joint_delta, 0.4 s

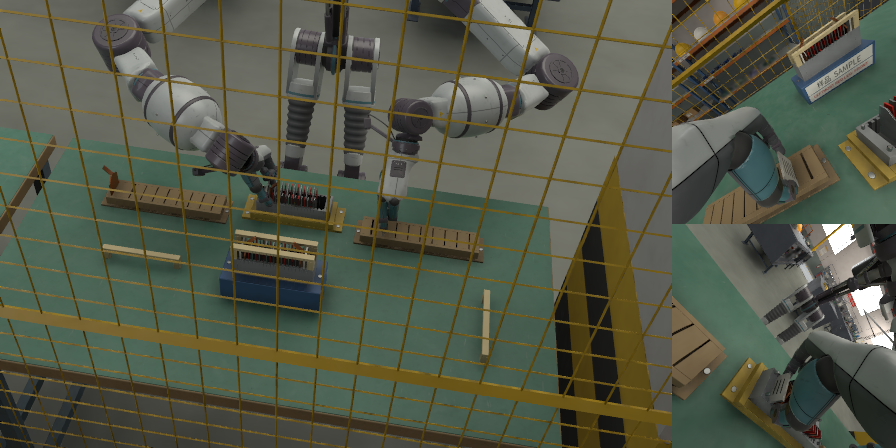R joints 86 36 -80 91 115 -94 -134, 596 -68 72, -1 39 -92, -100 0 1, 29, tips 22 24 153, 22 91 155, 9 56 80. L joints 56 56 -51 123 33 -76 57, 630 223 71, 0 0 -100, -100 1 0, 29, tips 21 -24 153, 22 -91 154, 9 -55 80. Torso joints 511. Base. Camera 2002 209 1420, -70 -5 -71, -14 99 6

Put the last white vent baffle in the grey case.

R510502495504508500503502t500499500i500501500m500500500 L514502509511518481497485t501495499i500506499m500500500
